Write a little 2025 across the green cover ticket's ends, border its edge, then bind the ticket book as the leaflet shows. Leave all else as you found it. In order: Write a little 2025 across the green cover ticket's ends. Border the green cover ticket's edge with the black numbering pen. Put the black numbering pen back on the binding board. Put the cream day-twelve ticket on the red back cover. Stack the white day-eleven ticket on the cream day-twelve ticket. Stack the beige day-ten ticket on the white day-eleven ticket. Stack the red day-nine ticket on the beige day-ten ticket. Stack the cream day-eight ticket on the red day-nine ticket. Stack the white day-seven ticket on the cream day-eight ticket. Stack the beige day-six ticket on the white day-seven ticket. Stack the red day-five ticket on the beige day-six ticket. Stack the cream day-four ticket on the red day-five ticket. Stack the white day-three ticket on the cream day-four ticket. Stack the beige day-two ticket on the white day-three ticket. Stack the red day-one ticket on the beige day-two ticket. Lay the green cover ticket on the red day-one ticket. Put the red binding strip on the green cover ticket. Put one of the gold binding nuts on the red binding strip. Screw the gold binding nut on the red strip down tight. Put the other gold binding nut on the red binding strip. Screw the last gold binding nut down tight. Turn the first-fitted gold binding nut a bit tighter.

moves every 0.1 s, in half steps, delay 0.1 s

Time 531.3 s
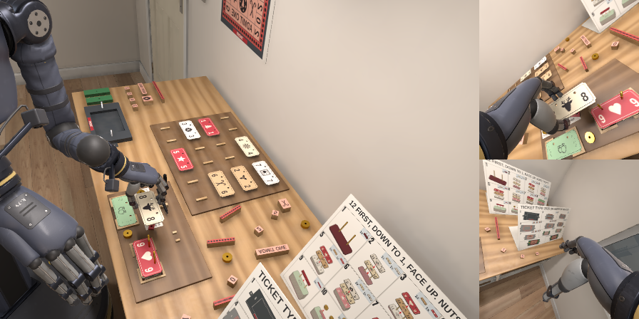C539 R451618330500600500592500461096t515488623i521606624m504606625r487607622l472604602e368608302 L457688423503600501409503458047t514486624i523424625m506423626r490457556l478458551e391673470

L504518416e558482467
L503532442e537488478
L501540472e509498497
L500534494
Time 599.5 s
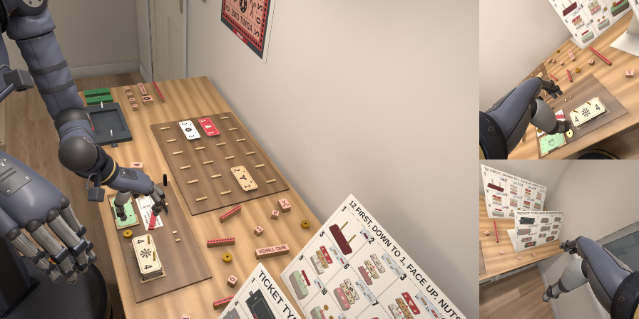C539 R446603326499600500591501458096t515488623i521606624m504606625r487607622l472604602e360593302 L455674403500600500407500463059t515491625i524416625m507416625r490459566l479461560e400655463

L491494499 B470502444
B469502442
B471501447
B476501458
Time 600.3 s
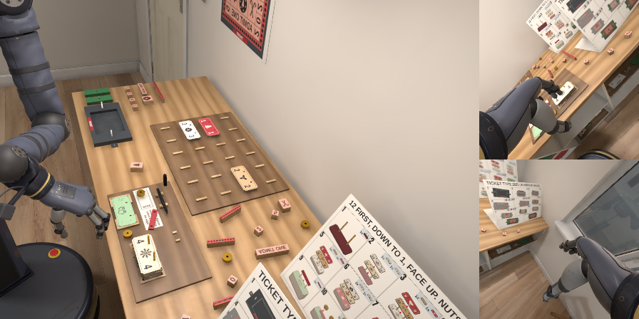C539 R402602314500600500579499438096t515488623i521606624m504606625r487607622l472604602e315593308 L430673386501600500401501485059t515491625i524416625m507416625r490459566l479461560e392655456

B537498451
R500506487 L500502489 B546498441
B550497437
B548497437
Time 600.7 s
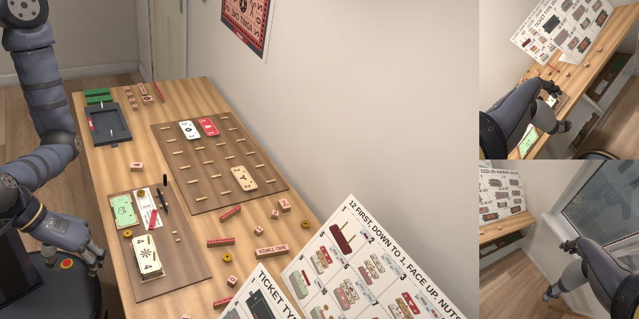C539 R394603288500600500567500426096t515488623i521606624m504606625r487607622l472604602e306593299 L433673355501600500400501502059t515491625i524416625m507416625r490459566l479461560e407654432

B541498446
L498498505 B531499461
B518499478
R499494509 B506499496
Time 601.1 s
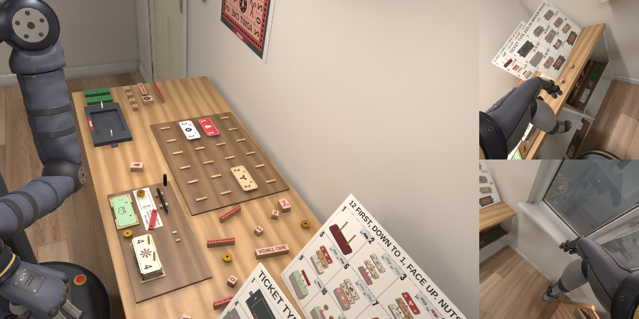C539 R384603271500600501557500418096t515488623i521606624m504606625r487607622l472604602e299593293 L432674332501600500401501515059t515491625i524416625m507416625r490459566l479461560e415654412

R501494510 L501496508 B500500511
B499500524
L504500505 B499500535
R506504498 B500500545
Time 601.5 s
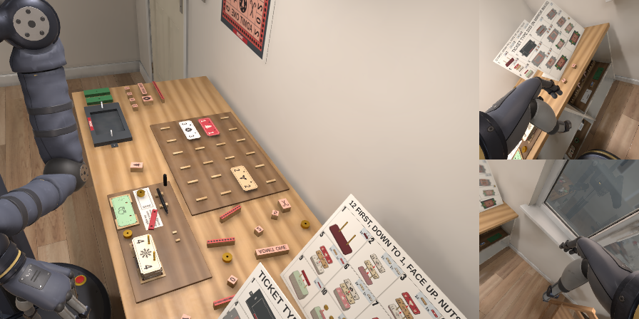C539 R393602275500600500562500422096t515488623i521606624m504606625r487607622l472604602e307593291 L436673339501600500400501508059t515491625i524416625m507416625r490459566l479461560e415655417

R506502498 B500500554
B500500561
R501498504 B500500568
L499498504 B500500573
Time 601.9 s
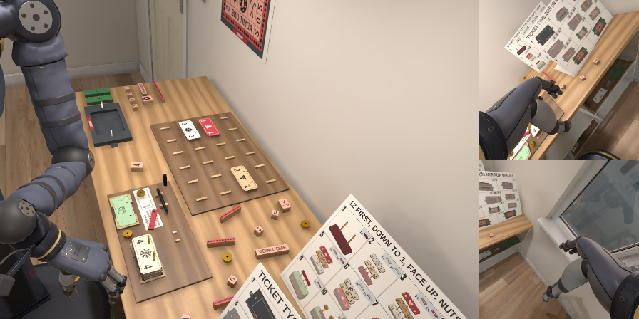C539 R419603286500600500575500434096t515488623i521606624m504606625r487607622l472604602e332593286 L450673357501600500400501490059t515491625i524416625m507416625r490459566l479461560e415655429

L501500502500498500500 B500500576
B500500577
R500500500 L500500500 B500500577
B500500575
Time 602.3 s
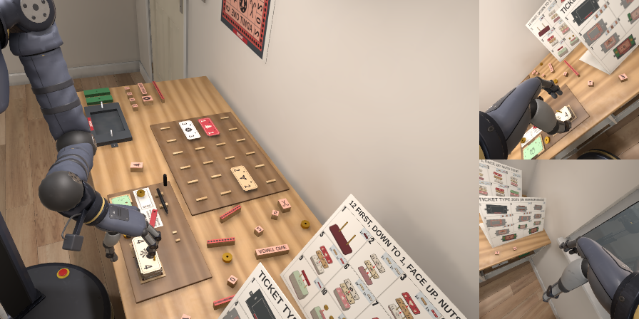C539 R449603306500600500589500454096t515488623i521606624m504606625r487607622l472604602e363593286 L462673383501600500406501467059t515491625i524416625m507416625r490459566l479461560e411655445

B500500572
B500500567
B500500559
B500500551
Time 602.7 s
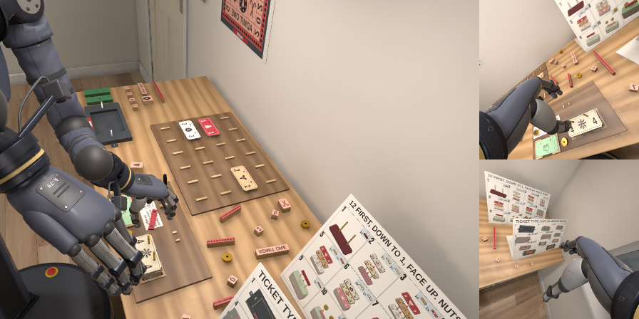C539 R470603330500600500596500473096t515488623i521606624m504606625r487607622l472604602e390593292 L467673407500600500415501448059t515491625i524416625m507416625r490459566l479461560e404655457

R497500497 B500500541
L499498498 B500500531
B500500520
L499500496500502500500
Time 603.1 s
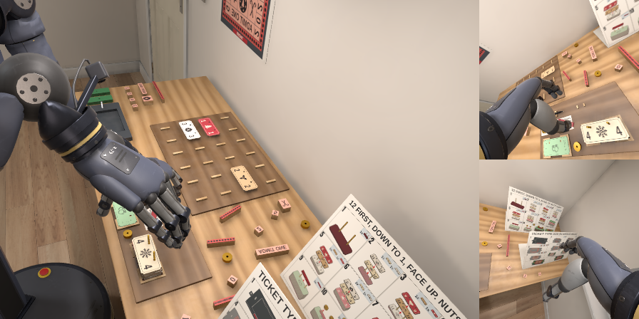C539 R478603342500600500598500482096t515488623i521606624m504606625r487607622l472604602e403593297 L468673419500600500420501440059t515491625i524416625m507416625r490459566l479461560e400655463

R499500496 L499500496
hold
hold
hold
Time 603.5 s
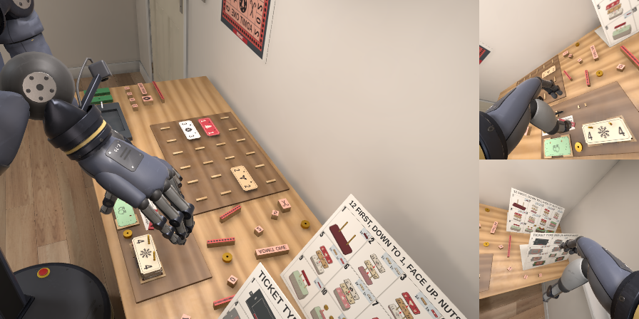C539 R478603342500600500598500482096t515488623i521606624m504606625r487607622l472604602e403593297 L468673419500600501420501440059t515491625i524416625m507416625r490459566l479461560e400655463

hold
L501502527
L501506555500502500500
L500510578500504500500
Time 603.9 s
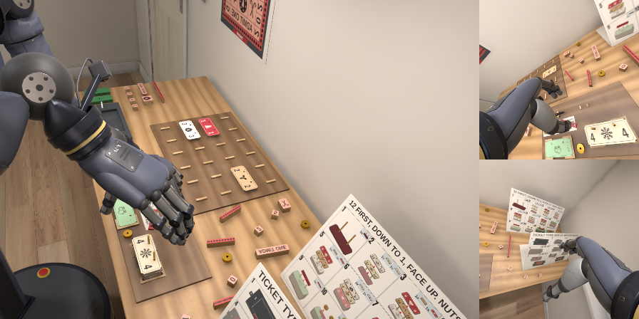C539 R478603342500600500598500482096t515488623i521606624m504606625r487607622l472604602e403593297 L468674425500600501419501441059t515491625i524416625m507416625r490459566l479461560e399655467

L502510595500504500500
L503510603500504500500e477502589
L503510603500506500500
L503512603
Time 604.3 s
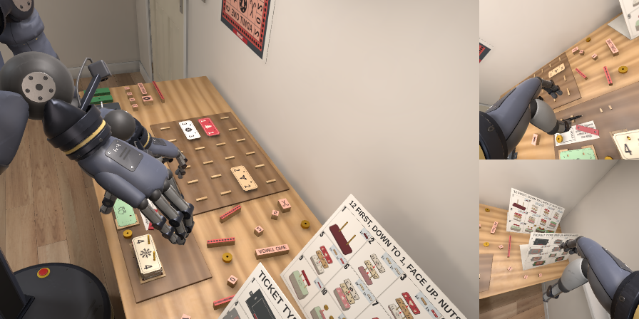C539 R478603342500600500598500482096t515488623i521606624m504606625r487607622l472604602e403593297 L468676446500600500417501444059t515491625i524416625m507416625r490459566l479461560e393656486

L503512603501504497500
L503510603501504497500
L503510603500504500500e468476584
L503512603500504500500e468470584
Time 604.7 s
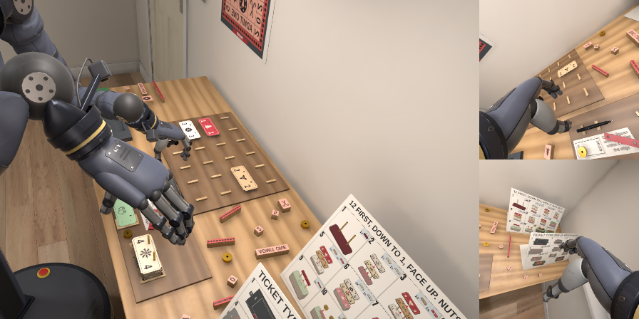C539 R478603342500600500598500482096t515488623i521606624m504606625r487607622l472604602e403593297 L469679469501600500416501446059t515491625i524416625m507416625r490459566l479461560e386652504

L503510603502504499500e466466578
L503510603502504499500
L503510603499504498500
L503510603499504498500
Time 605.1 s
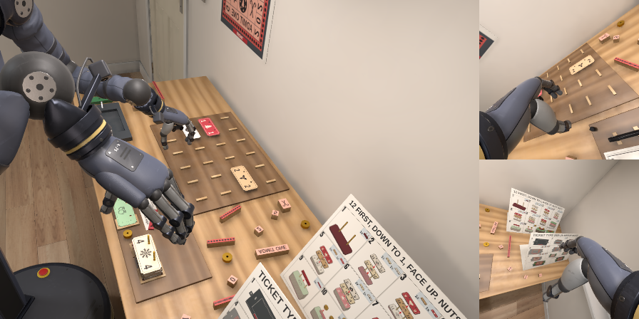C539 R478603342500600500598500482096t515488623i521606624m504606625r487607622l472604602e403593297 L470681492502600501414502449059t515491625i524416625m507416625r490459566l479461560e378645519

L503512603500504500500
L503512603502504499500
L503510603502504499500e475454549
L503510603500504500500e479452548
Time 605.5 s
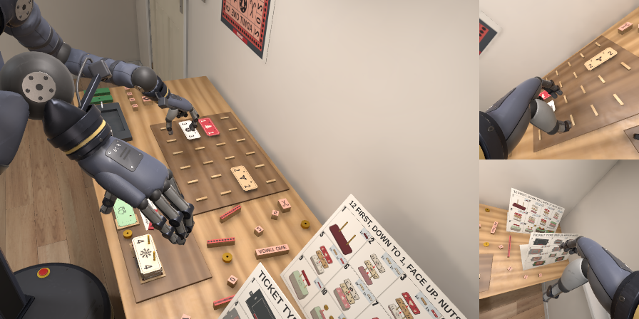C539 R478603342500600500598500482096t515488623i521606624m504606625r487607622l472604602e403593297 L470684514502600501412502452059t515491625i524416625m507416625r490459566l479461560e371635531

L503510603499504498500e483456540
L503512603501504497500e486458533
L502512601502504499500
L501514599502504499500
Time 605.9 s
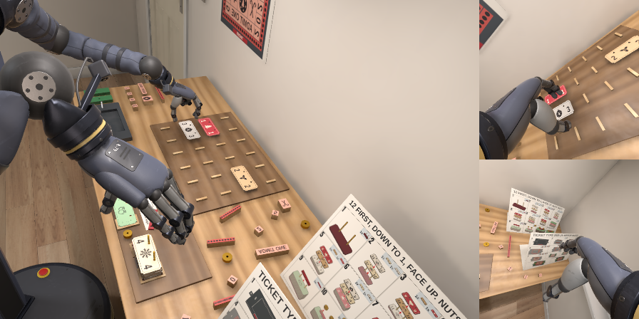C539 R478603342500600500598500482096t515488623i521606624m504606625r487607622l472604602e403593297 L471686537502600501411503455059t515491625i524416625m507416625r490459566l479461560e369625539

L502518595500504500500
L503532580500504500500
L503548561
L499560534
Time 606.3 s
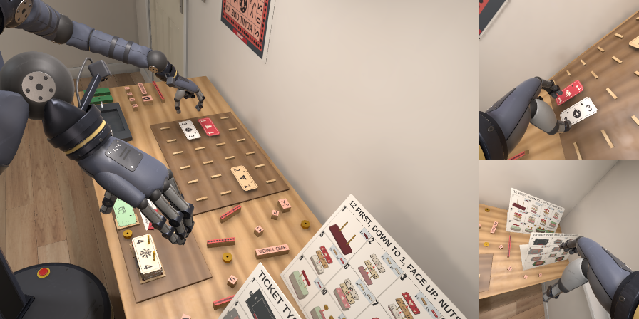C539 R478603342500600500598500482096t515488623i521606624m504606625r487607622l472604602e403593297 L471693555502600501409502458059t515491625i524416625m507416625r490459566l479461560e371621542

L500562513
L501558502
L499548498
L499528498
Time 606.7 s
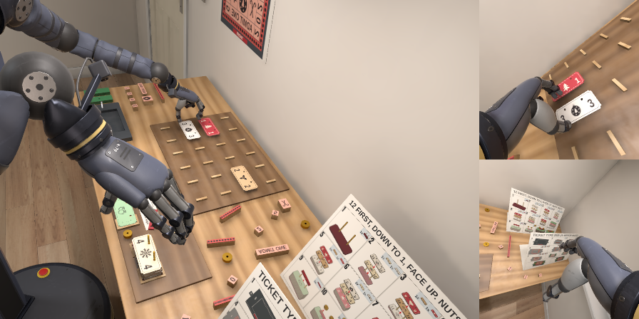C539 R478603342500600500598500482096t515488623i521606624m504606625r487607622l472604602e403593297 L471706556502600501409502458059t515491625i524416625m507416625r490459566l479461560e374627538

L500508500
hold
hold
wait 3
L496516499
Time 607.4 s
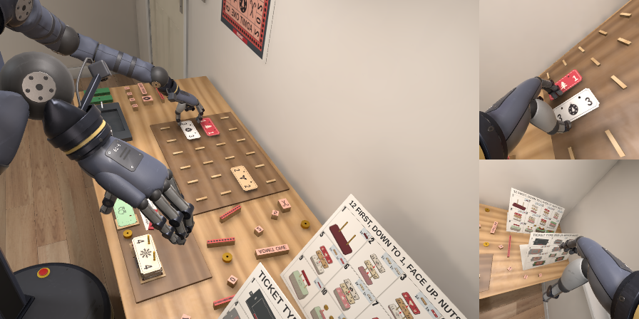C539 R478603342500600500598500482096t515488623i521606624m504606625r487607622l472604602e403593297 L471707556503600501409503458059t515491625i524416625m507416625r490459566l479461560e374628537

L492530501501502497500
L494532502
L498526501
L500516500
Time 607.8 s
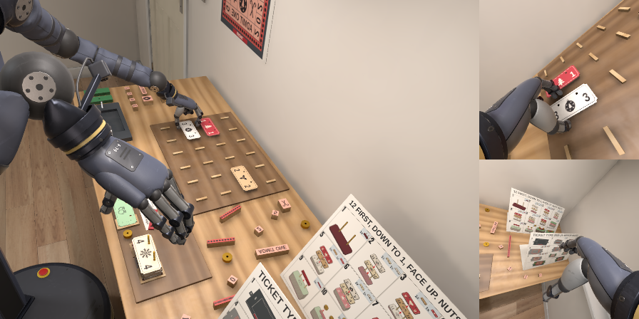C539 R478603342500600500598500482096t515488623i521606624m504606625r487607622l472604602e403593297 L470712557504600501409504459059t515491625i524416625m507416625r490459566l479461560e375631535

hold
hold
hold
Lt500496500i500504500m500504500
Lt500488500i500512500m500512500
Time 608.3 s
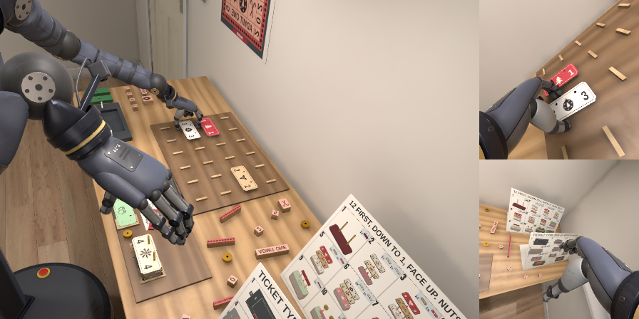C539 R478603342500600500598500482096t515488623i521606624m504606625r487607622l472604602e403593297 L470714556503600501409504459060t515491624i524416625m507416625r490459566l479461560e375631535

Li500512500m500512500
Lt500489500i500507500m500507500
Lt500498499i499501499m500500499
L500504500t500493499i499503499m499502499r500500499l500500499
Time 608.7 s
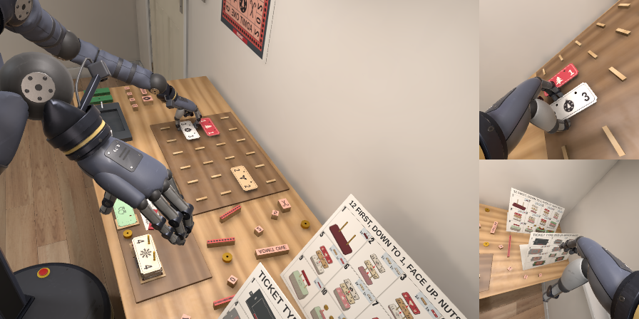C539 R478603342500600500598500482096t515488623i521606624m504606625r487607622l472604602e403593297 L470714556503600501409504459049t515488624i524424625m507423625r490459565l479461560e375631535

Lt501488498i499505499m499504498r500500497l501500497
Lt501487499m500505499
Lt501487499i499506500m500506499r500500497l501499497
Lr500500497l501500497
Li500507499
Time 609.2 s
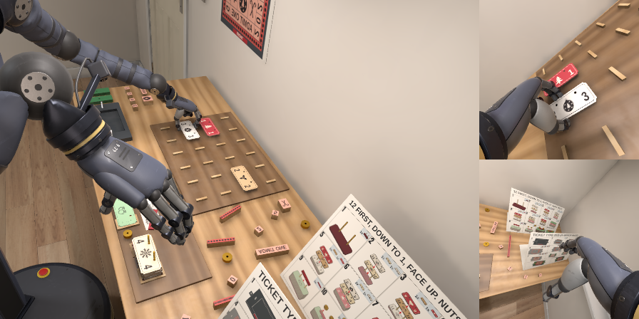C539 R478603342500600500598500482096t515488623i521606624m504606625r487607622l472604602e403593297 L470714556503600501409504459048t515487624i523424626m506424625r490459562l479460556e375631535

Lr500500497l500500498
hold
L500498500i499506499r500499497l500500498
L500482500
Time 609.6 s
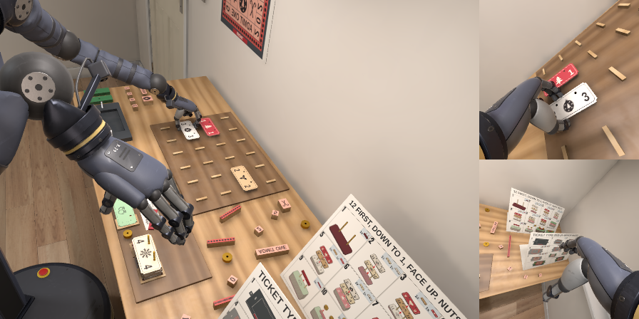C539 R478603342500600500598500482096t515488623i521606624m504606625r487607622l472604602e403593297 L470714556503600501409503459047t515487624i524425625m506425625r491459559l479460554e375631535

L503460501t501487499l500499498
L500432500r499499498
L498412494
L498410475
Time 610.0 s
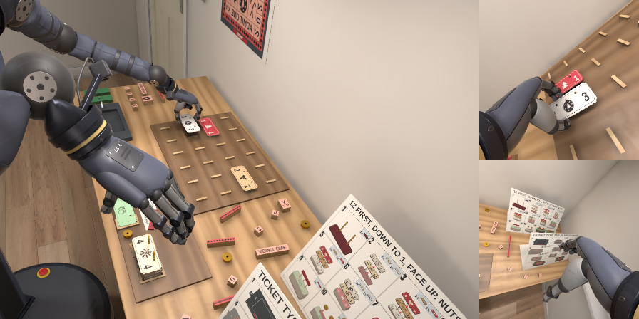C539 R478603342500600500598500482096t515488623i521606624m504606625r487607622l472604602e403593297 L470700556504600502409504459047t515487624i524424625m506424625r490458556l479460552e371625539

L498420452r500499499l500499499e479474518
L497448427e485498501
L497476408e490522484
L497494397e497538473
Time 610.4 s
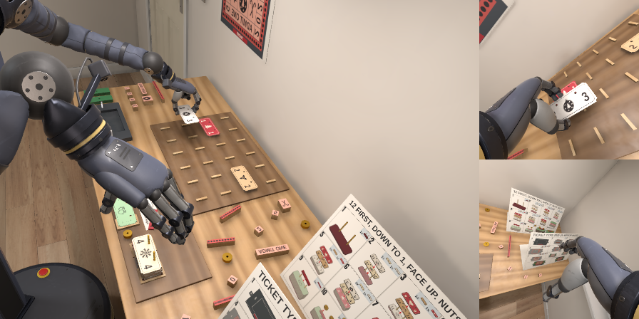C539 R478603342500600500598500482096t515488623i521606624m504606625r487607622l472604602e403593297 L469688541504600502409504458047t515487624i524424625m506424625r490457556l478459551e367624540

L496500393e501542468
L494500394e504542464
L495500396e510544462
L495500396e513544459
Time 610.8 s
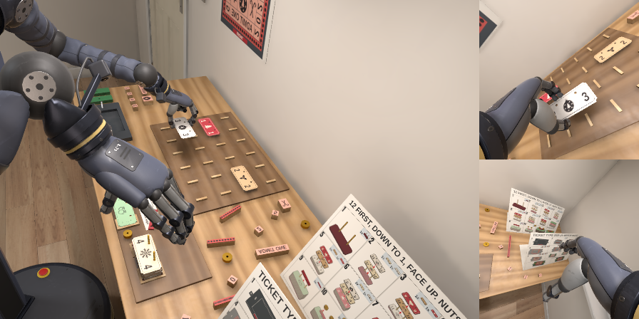C539 R478603342500600500598500482096t515488623i521606624m504606625r487607622l472604602e403593297 L469688518504600502409504458047t515487624i524424625m506424625r490457556l478459551e367634532

L495500396e516544456
L497500397e519544451
L497502397e521544446
L495500396e522542443
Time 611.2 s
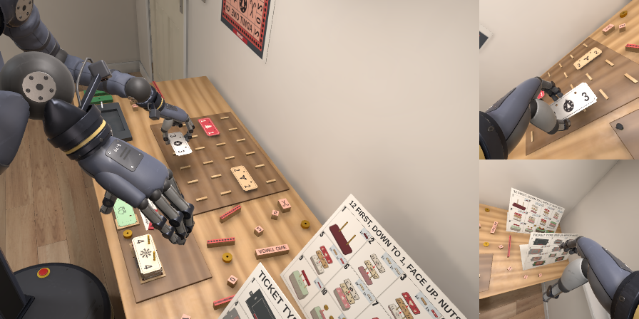C539 R478603342500600500598500482096t515488623i521606624m504606625r487607622l472604602e403593297 L468688495504600502409504458047t515487624i524424625m506424625r490457556l478459551e371643521

L495500396e523540439
L495500396e523538434
L495500396e524534432
L495500396
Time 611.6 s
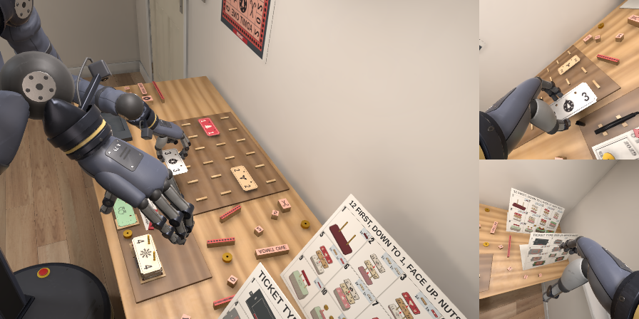C539 R478603342500600500598500482096t515488623i521606624m504606625r487607622l472604602e403593297 L467688472504600502409504458047t515487624i524424625m506424625r490457556l478459551e376652507

L495500396
L495500396
L495500398
L495500398e530512430
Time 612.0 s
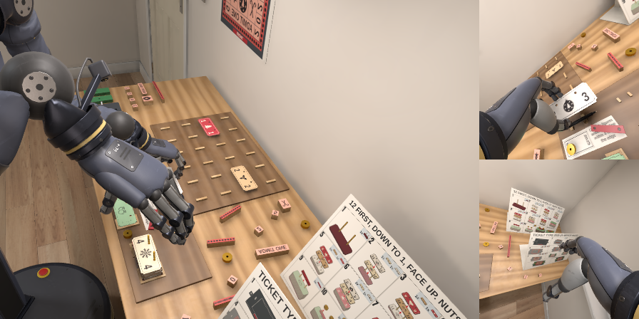C539 R478603342500600500598500482096t515488623i521606624m504606625r487607622l472604602e403593297 L466688449504600502409504459047t515487624i524424625m506424625r490457556l478459551e381657490

L495500396e550504448
L495500396e562496459
L496502400e551496448
L497508408t500487498e528498435
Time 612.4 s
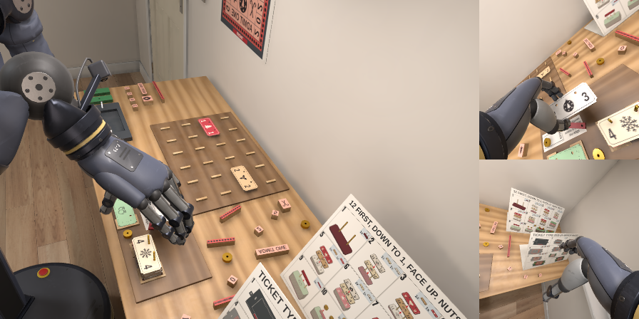C539 R478603342500600500598500482096t515488623i521606624m504606625r487607622l472604602e403593297 L465688427504600502409504458047t515487624i524424625m506424625r490457556l478459551e392657479

L494516419e513498436
L496528448
L499538479
L499526496
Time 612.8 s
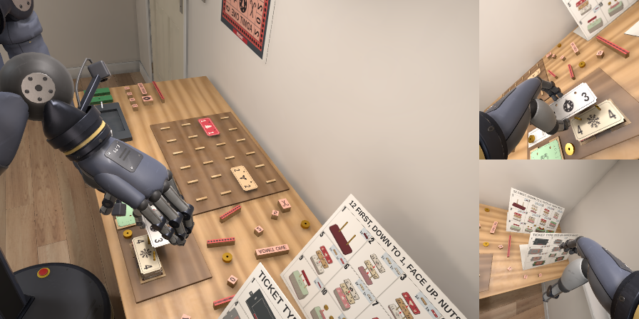C539 R478603342500600500598500482096t515488623i521606624m504606625r487607622l472604602e403593297 L465694415504600502409504459047t514487624i524424625m506424625r490457556l478459551e393657469

L499510503498500501500
hold
hold
hold
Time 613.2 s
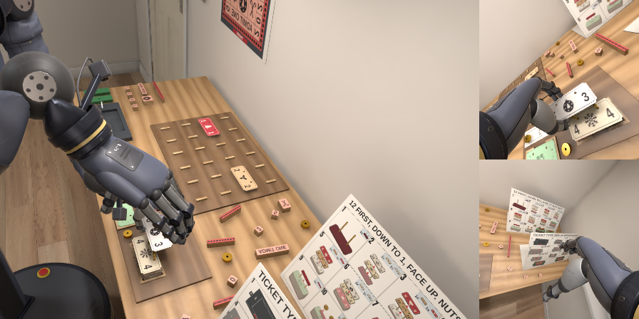C539 R478603342500600500598500482096t515488623i521606624m504606625r487607622l472604602e403593297 L464695415503600501409504458047t514487624i524424625m506424625r490457556l478459551e393657469

hold
hold
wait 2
L488500485
L478504469
